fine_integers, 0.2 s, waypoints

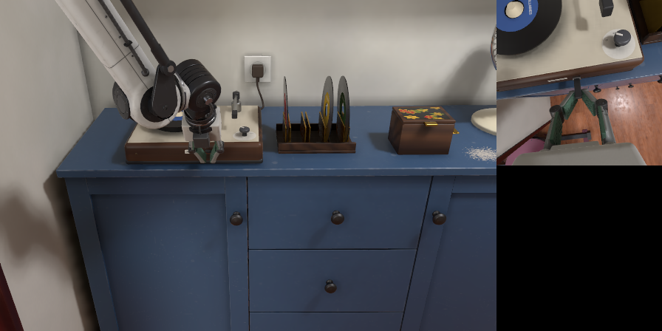R 710 259 48, 22 45 -87, 90 -43 0, 10. Base. Camera 402 -642 538, 36 80 -48, 91 -42 -1
70988,25924,4755,-23634,-14937,-6378,1021,0,0,0

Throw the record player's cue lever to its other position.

71120,26179,4664,-23635,-14944,-6373,2629,-23,12,-5
